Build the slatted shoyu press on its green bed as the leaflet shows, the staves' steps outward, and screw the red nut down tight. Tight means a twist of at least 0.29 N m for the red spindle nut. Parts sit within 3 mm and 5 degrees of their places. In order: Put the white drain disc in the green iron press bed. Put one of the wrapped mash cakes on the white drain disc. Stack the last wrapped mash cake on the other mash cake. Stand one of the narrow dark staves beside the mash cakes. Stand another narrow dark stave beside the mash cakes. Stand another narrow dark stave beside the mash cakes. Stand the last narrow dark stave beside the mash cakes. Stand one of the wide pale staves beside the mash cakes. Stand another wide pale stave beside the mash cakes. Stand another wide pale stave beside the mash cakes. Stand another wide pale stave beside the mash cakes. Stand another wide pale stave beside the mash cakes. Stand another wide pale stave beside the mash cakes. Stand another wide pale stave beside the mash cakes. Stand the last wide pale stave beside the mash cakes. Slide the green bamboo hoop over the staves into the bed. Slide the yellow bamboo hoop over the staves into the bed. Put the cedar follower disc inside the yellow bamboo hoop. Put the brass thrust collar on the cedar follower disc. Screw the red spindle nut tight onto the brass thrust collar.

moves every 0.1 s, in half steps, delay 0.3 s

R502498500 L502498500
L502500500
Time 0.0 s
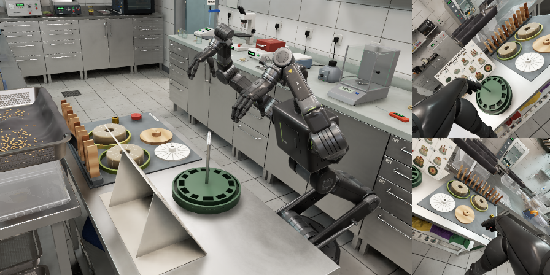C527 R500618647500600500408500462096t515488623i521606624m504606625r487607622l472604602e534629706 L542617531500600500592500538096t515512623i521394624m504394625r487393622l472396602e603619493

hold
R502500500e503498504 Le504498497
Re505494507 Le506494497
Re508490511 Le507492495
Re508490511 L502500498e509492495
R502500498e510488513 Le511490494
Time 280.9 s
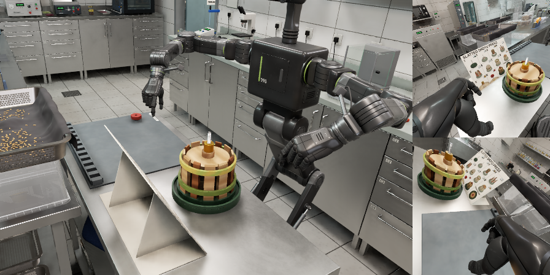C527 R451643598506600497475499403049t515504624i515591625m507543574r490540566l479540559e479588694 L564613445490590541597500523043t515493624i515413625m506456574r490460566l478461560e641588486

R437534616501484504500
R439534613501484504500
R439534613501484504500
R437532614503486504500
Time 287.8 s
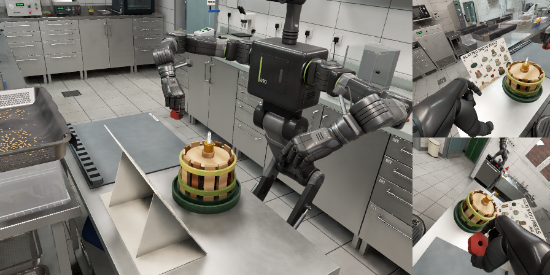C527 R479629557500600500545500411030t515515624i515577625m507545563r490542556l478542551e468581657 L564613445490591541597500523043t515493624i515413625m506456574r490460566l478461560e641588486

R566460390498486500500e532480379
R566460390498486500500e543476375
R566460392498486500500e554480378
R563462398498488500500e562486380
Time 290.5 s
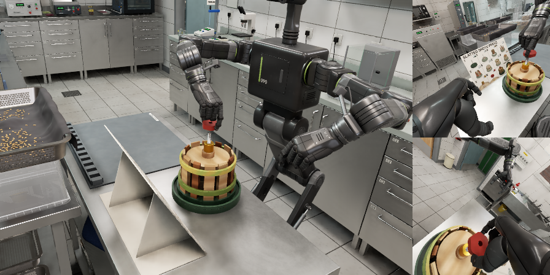C527 R508617508501600500563500422030t515515624i515577625m507545563r490542556l478542551e486575602 L564613445490591541597500523043t515493624i515413625m506456574r490460566l478461560e641588486

R501508504
R501508504
R501510504
R501510504
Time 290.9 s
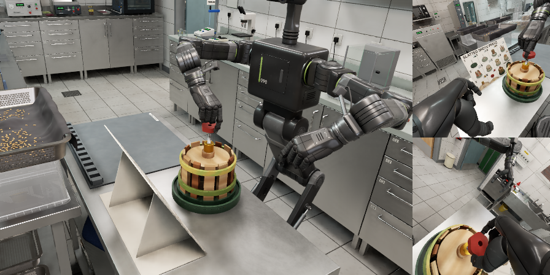C527 R508619507501600501563500422030t515516624i515577625m507545563r490542556l478542551e486577602 L564613445490591541597500523043t515493624i515413625m506456574r490460566l478461560e641588486

R501508504
R501508504
R501508504
R501510504
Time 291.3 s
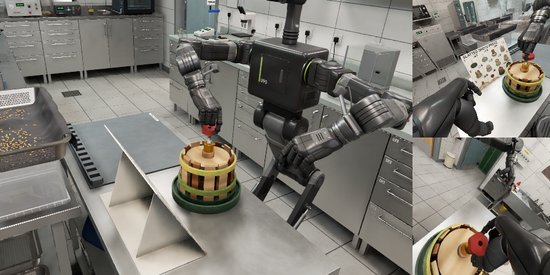C527 R508621507501600501563500422030t515516624i515577625m507545563r490542556l478542551e485578602 L564613445490591541597500523043t515493624i515413625m506456574r490460566l478461560e641588486

R501508504
R501508504
R501508504
R501510504
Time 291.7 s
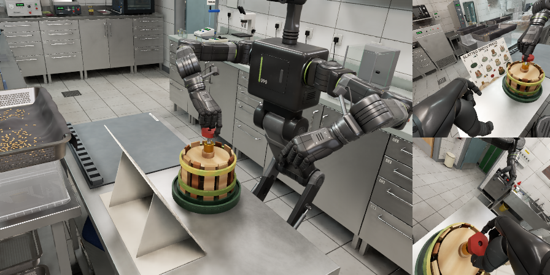C527 R508623507501600501563500422030t515516624i515577625m507545563r490542556l478542551e485579602 L564613445490591541597500523043t515493624i515413625m506456574r490460566l478461560e641588486

R501510504
R501510504
R501508506t503522496r500501499l500500499
R501508506
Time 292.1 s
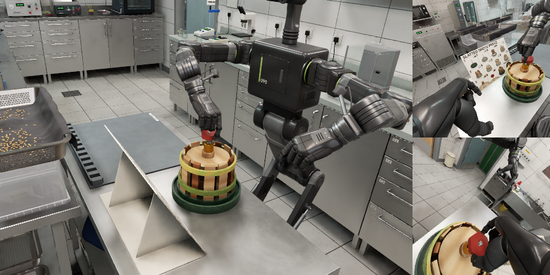C527 R508626507501600500563500422030t515516624i515577625m507545563r490542556l478542551e485581602 L564613445490591541597500523043t515493624i515413625m506456574r490460566l478461560e641588486

R501512506
R501496504
hold
hold
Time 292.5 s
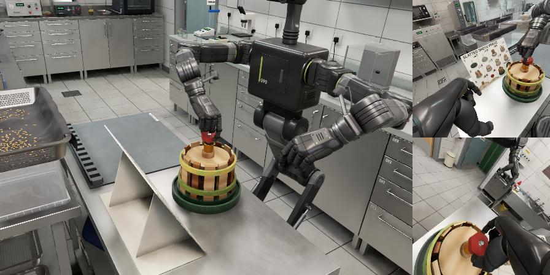C527 R508627507501600500563500422030t515516624i515577625m507545563r490543556l478542551e485581602 L564613445490591541597500523043t515493624i515413625m506456574r490460566l478461560e641588486

hold
hold
hold
R497502505502520502500
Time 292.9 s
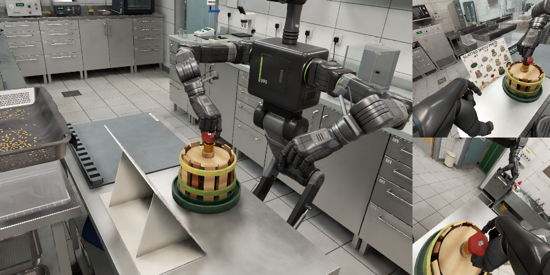C527 R508627507501600500563500422030t515516624i515577626m507545563r490543555l478542551e485581602 L564613445490590541597500523043t515493624i515413625m506456574r490460566l478461560e641588486

R495504505502544502500e492472513
R495504505502566502500e493446521
R497504505500578502500
R497504505500582502500e517416508
R497504505500584500500
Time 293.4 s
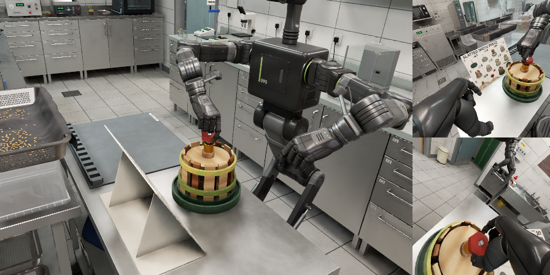C527 R508627507500600501552501415030t516516624i515577626m507545563r490543555l478542551e484579604 L564613445490590541597500523043t515493624i515413625m506456574r490460566l478461560e641588486

R499504504500584500500
R498504502500580502500
R498504502500576502500
R498504502500560502500e534486469
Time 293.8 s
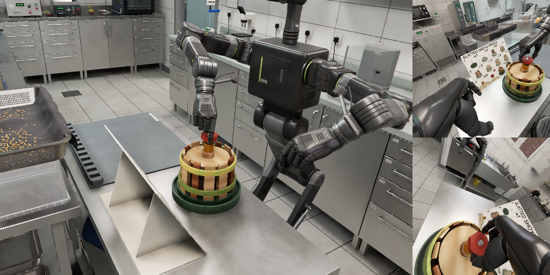C527 R508627507501600501500501400030t516516624i515577626m507545563r490543555l478542551e486563606 L564613445490591541597500523043t515493624i515413625m506456574r490460566l478461560e641588486

R498504502500532500500
hold
hold
hold
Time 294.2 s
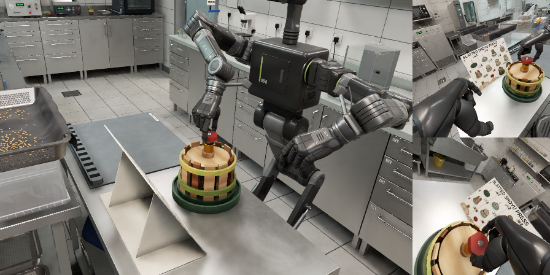C527 R508627507501600500452501412030t516516624i515577625m507545563r490543555l478542551e494554602 L564613445490591541597500523043t515493624i515413625m506456574r490460566l478461560e641588486

R499504504t500517497i501484497
Rt500506499i500494499
R501504508t500499500i500501500
R503502510t500499500
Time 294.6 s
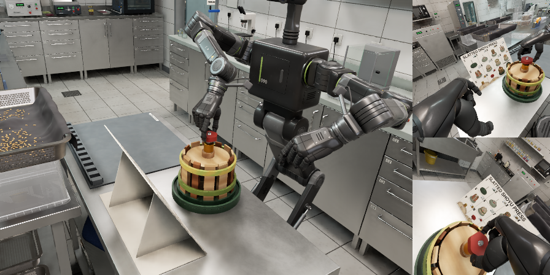C527 R508627507501600500448501414030t516515624i515576625m507545563r490543555l478542551e494555601 L564613445490591541597500523043t515493624i515413625m506456574r490460566l478461560e641588486

R506500513t500498500i500501500
R508498517500500502500t500497500i500501500
R511496519t500494500i500503500m500500502r500499501l500499501
R513496518t499490500i500507500m500499506r500499502
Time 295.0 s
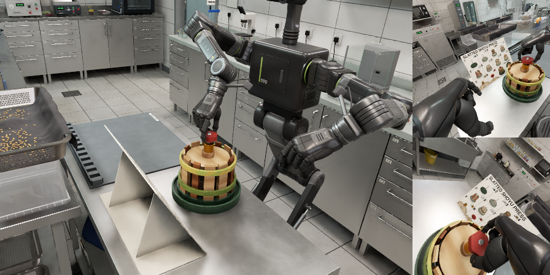C527 R508627508501600501448501414033t516514624i515580625m507545563r490543555l478542551e494555601 L564613445490590541597500523043t515493624i515413625m506456574r490460566l478461560e641588486

R513496518t499488500i500510500m500498507r500499505l500499504
R509496519i500508500m500499507r500499504
R496498527500496500500m500500505r500499506l501499506
R483498535500494500500i500499500r500499505
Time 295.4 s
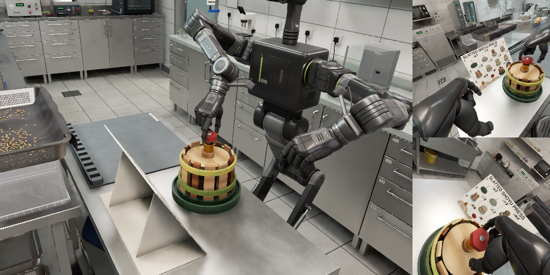C527 R510627511500600501448500414047t515506624i515593625m507544567r490542557l478541552e494553603 L564613445490590541597500523043t515493624i515413625m506456574r490460566l478461560e641588486

R480498543500492500500i499495501m500501502r500499505l501499504
R490498548500492500500i499492501r500500502e483486535
R509498547500490500500i500490502r500500501
R524498541500490500500i501490502
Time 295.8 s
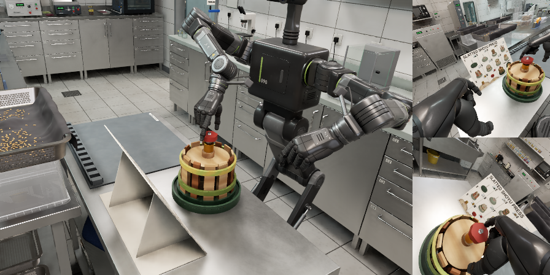C527 R508627515500600501451500413059t515499624i516603624m507543573r490541564l478539558e492552606 L564613445490590541597500523043t515493624i515413625m506456574r490460566l478461560e641588486

R536498529500490500500i502491502
R543498516500490500500i503492501
R545498502500488500500
R541500488500488500500i503500500
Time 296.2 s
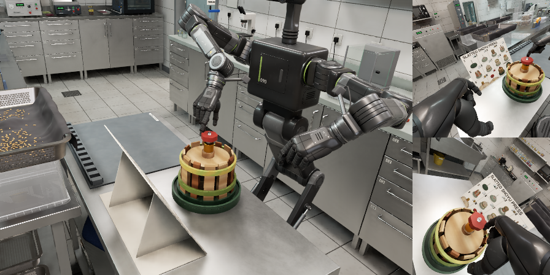C527 R508627524499600500455500411056t515499624i513596625m507544574r490540566l479539559e488549613 L564613445490591541597500523043t515493624i515413625m506456574r490460566l478461560e641588486

R531500476500490500500i503504500
R519500465500490500500i502506500e518506469
R507498461500490500500i501509500
R491498461500490500500i500510499
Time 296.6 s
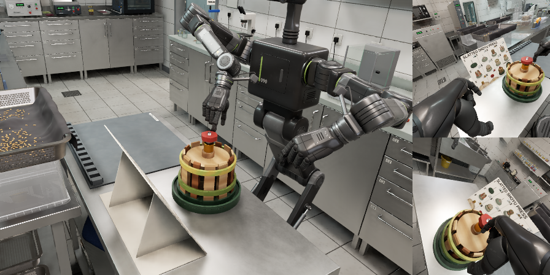C527 R517627524499600500461500408051t515499624i515586626m507544574r490540566l479539559e489549612 L564613445490590541597500523043t515493624i515413625m506456574r490460566l478461560e641588486

R475498463500492500500i499511499
R462498471500492500500i499510498
R451498484498492500500i499509498
R447498499498494500500i498505499
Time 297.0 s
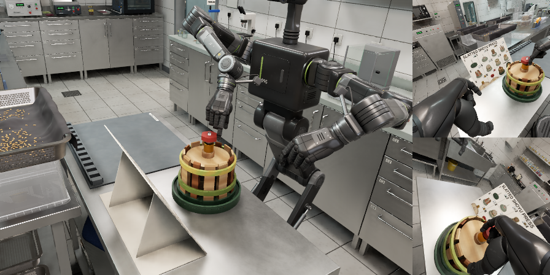C527 R518627516499600501468501405053t515499624i518590626m507544574r490540566l479539559e492551607 L564613445490591541597500523043t515493624i515413625m506456574r490460566l478461560e641588486

R452498515500494500500i497500500
R457496524500492500500i497497500
R468496535500492500500i496493501e480500533
R482496543498492500500i496491501e483494535
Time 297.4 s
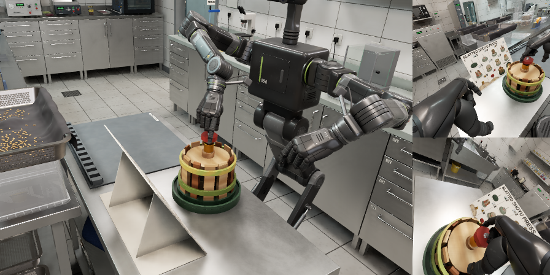C527 R510628513500600501473501404059t515499624i519602624m507544574r490540566l479539559e489555607 L564613445490591541597500523043t515493624i515413625m506456574r490460566l478461560e641588486

R496496547498492500500i497490502e485490536
R511496547500490500500i500489502
R526498539500490500500i502490502
R534498528500490500500
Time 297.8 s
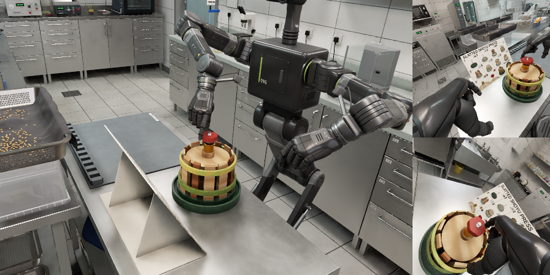C527 R504628519499600501479500402058t515499624i512600624m507544574r490540566l479539559e484556614 L564613445490590541597500523043t515493624i515413625m506456574r490460566l478461560e641588486

R542500510500490500500i503496501
R542500498500490500500i503500501
R538500485500490500500i504503500
R529500474500490500500i503506500
